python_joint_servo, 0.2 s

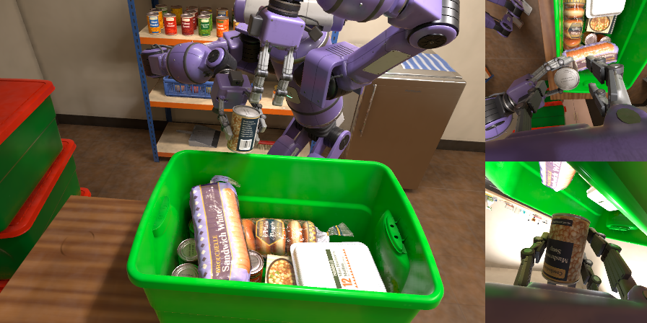R joints 109 45 -56 124 -133 50 -141, 518 241 415, 39 85 -35, -92 36 -16, 66. L joints 30 133 31 100 134 -93 5, 481 259 525, 17 -8 -98, 51 86 2, 84. Torso joints 365. Camera 980 761 849, -53 -59 -61, -76 65 3
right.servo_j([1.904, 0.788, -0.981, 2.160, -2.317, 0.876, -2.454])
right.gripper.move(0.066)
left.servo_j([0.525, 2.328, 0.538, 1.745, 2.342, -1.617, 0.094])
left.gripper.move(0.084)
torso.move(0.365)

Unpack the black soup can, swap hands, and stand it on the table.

right.servo_j([1.881, 0.877, -0.959, 2.157, -2.270, 0.853, -2.473])
right.gripper.move(0.057)
left.servo_j([0.545, 2.331, 0.543, 1.718, 2.353, -1.659, 0.086])
